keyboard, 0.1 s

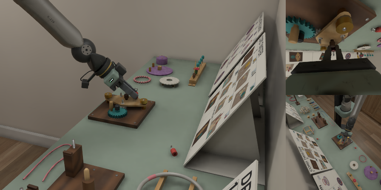R -30 426 938, 70 71 9, -13 0 99, 14. Camera 1260, 0 42 91, 100 0 0

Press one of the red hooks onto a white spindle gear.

> f2 z15
